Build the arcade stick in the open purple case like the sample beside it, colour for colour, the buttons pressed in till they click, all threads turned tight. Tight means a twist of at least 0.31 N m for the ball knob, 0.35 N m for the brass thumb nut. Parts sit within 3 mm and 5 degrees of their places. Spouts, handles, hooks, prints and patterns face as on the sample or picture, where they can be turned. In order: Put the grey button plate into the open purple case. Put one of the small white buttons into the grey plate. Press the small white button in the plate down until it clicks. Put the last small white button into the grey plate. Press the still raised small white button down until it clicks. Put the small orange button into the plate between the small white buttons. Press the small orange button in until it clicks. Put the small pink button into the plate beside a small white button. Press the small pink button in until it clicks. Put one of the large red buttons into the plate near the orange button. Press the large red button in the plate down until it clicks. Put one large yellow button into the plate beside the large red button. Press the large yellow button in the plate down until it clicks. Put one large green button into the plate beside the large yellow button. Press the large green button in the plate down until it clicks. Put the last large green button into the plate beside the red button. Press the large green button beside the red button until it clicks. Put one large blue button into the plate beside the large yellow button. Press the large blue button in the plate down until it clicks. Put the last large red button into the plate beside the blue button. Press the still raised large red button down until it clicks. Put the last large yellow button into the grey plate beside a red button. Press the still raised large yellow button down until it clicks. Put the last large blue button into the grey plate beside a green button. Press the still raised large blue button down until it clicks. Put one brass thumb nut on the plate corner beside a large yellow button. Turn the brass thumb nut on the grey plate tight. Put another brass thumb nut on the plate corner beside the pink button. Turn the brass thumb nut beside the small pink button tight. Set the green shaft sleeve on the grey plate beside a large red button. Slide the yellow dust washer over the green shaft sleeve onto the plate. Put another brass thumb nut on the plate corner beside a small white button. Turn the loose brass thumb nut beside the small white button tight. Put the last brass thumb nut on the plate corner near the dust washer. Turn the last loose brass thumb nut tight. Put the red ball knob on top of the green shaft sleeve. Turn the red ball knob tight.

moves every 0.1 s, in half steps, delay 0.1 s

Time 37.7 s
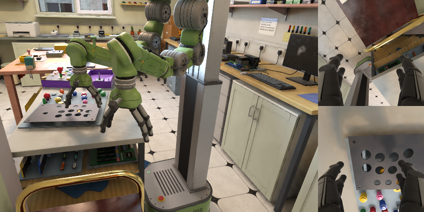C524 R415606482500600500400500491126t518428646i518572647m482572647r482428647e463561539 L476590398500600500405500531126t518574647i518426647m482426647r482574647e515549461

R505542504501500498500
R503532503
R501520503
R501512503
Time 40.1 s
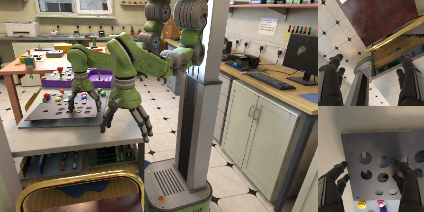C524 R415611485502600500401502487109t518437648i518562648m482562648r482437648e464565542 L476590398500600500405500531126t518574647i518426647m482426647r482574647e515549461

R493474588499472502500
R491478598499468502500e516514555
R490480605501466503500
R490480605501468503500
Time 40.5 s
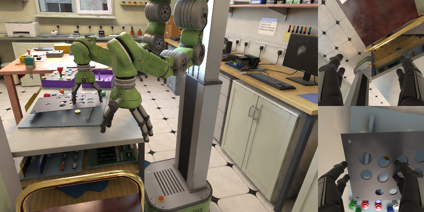C524 R413607502502600500405502469109t518437648i518562648m482562648r482437648e466568552 L476590398500600500405500531126t518574647i518426647m482426647r482574647e515549461

R490480605501468503500
R490480605501466503500
R490478605501466503500
R493478603501468503500
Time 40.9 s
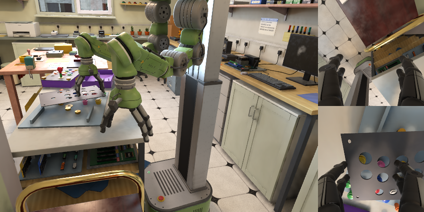C524 R411603523502600500415501447109t518437648i518562648m482562648r482437648e470567563 L476590398500600500405500531126t518574647i518426647m482426647r482574647e515549461

R493480603499468502500
R490480605499466502500
R490480605499466502500
R490478605501466503500
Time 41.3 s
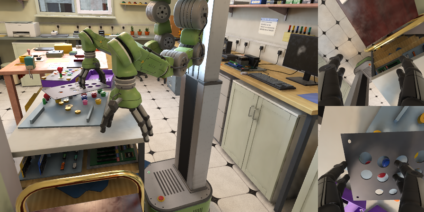C524 R409600544502600500430501429109t518437648i518562648m482562648r482437648e475563572 L476590398500600500405500531126t518574647i518426647m482426647r482574647e515549461

R492480605501468503500
R492480605501468503500
R492482605499468502500
R490482605499466502500
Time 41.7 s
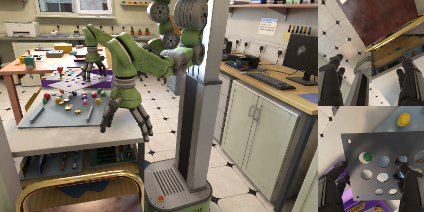C524 R407596564501600500448501415109t518437648i518562648m482562648r482437648e478559578 L476590398500600500405500531126t518574647i518426647m482426647r482574647e515549461

R491486603499466502500
R491488603499466502500
R492492605499468502500
R492494605499468502500
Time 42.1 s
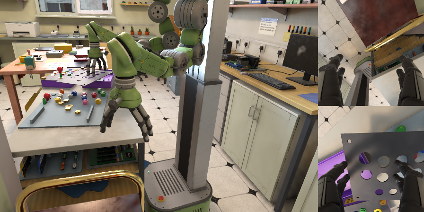C524 R404594586501600500470500405109t518437648i518562648m482562648r482437648e477555583 L476590398500600500405500531126t518574647i518426647m482426647r482574647e515549461

R492496601499468502500
R492496595499470502500
R493496582499474502500
R497496568499478502500
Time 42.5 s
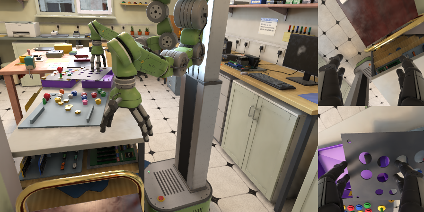C524 R402594606501600500492500400109t518437648i518562648m482562648r482437648e474552588 L476590398500600500405500531126t518574647i518426647m482426647r482574647e515549461

R496496555499482502500
R498498540499488502500
R500498526499492502500
R503498512
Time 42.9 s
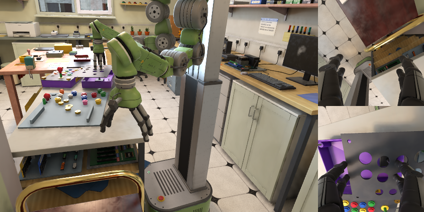C524 R401594618500600500506500400109t518437648i518562648m482562648r482437648e471551592 L476590399500600500405500531126t518574647i518426647m482426647r482574647e515549461

R502498505
hold
hold
hold
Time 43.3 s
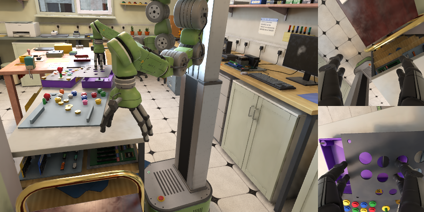C524 R401594620500600501507501400109t518437648i518562648m482562648r482437648e470551593 L476590398500600500405500531126t518574647i518426647m482426647r482574647e515549461

R503496499496500500500
hold
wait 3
R503496499
R503496497
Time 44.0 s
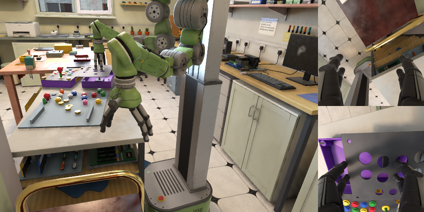C524 R401594620500600500507500400109t518437648i518562648m482562648r482437648e470551593 L476590398500600500405500531126t518574647i518426647m482426647r482574647e515549461

hold
hold
hold
R501498513
R499500528
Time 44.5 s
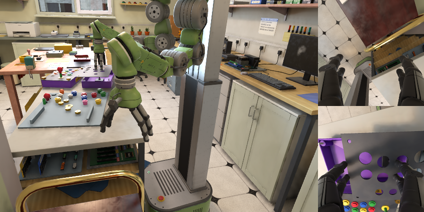C524 R401594620500600500507500400109t518437648i518562648m482562648r482437648e471551593 L476590398500600500405500531126t518574647i518426647m482426647r482574647e515549461

R498500540
R499500548
R498500556
R497502562
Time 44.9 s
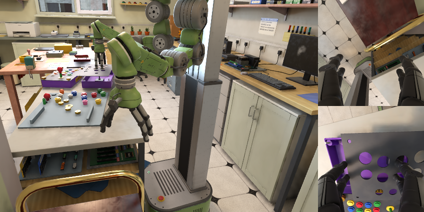C524 R400595627500600500507500400109t518437648i518562648m482562648r482437648e468550596 L476590398500600500405500531126t518574647i518426647m482426647r482574647e515549461

R496502566
R496502566
R498506560
R499512552
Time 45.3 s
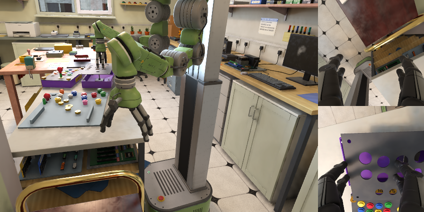C524 R399596640500600500507500400109t518437648i518562648m482562648r482437648e464549602 L476590399500600500405500531126t518574647i518426647m482426647r482574647e515549461

R500522530499498502500
R502528512
R502528501
R503522499
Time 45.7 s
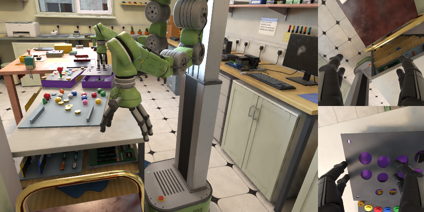C524 R398601647500600500508500400109t518437648i518562648m482562648r482437648e462551606 L476590399500600500405500531126t518574647i518426647m482426647r482574647e515549461

R503516497
R503510499
hold
hold
